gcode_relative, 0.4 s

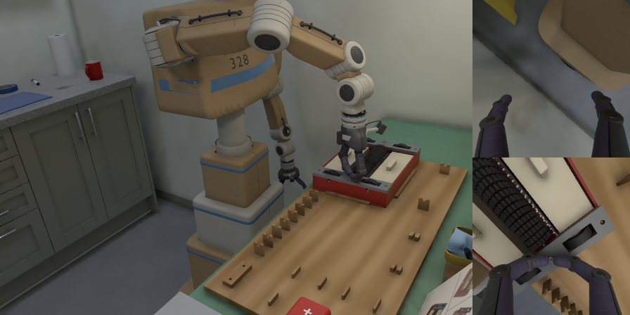R 463 -132 887, 0 0 -100, 71 -71 0, 5, tips 0 -11 131, 0 10 131. L 47 333 463, 9 0 -100, -76 -65 -6, 126, tips 0 75 146, 0 -74 147. Base. Camera 754 -1030 1409, -53 73 -43, 83 55 -9

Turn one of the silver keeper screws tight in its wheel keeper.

T1 G91 G1 X0.8 Y0.1 Z0.3 A0.2 B-0.4 C-16.5 S0.0
T1 M100 (thumb) 0.0 1.2 -2.0
T1 M100 (index) 0.0 -4.8 -2.7
